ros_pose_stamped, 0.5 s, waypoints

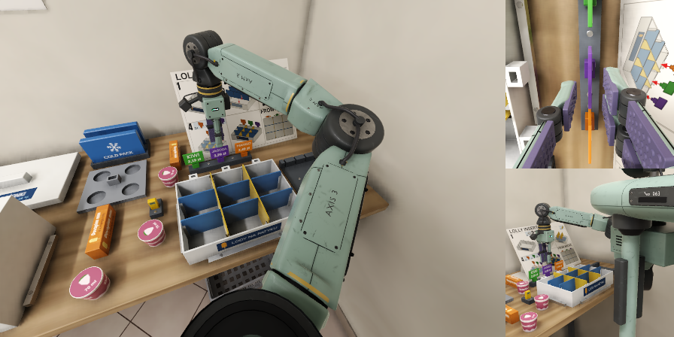R 746 101 115, 0 0 -100, 94 33 0, 24. Base. Head -1 44. Camera 238 -1 475, 72 -1 -70, -2 -100 0
pose: {position: {x: 0.7462, y: 0.1010, z: 0.1153}, orientation: {x: 0.580, y: 0.815, z: 0.002, w: 0.001}}
gripper: {position: 0.0240}
base: {forward: 0.0000, left: 0.0000, turn_left: 0.000}
head: {pan: -0.016, tilt: 0.769}

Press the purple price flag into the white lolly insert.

pose: {position: {x: 0.7462, y: 0.1011, z: 0.0652}, orientation: {x: 0.580, y: 0.815, z: 0.002, w: 0.001}}
gripper: {position: 0.0000}
head: {pan: -0.017, tilt: 0.766}
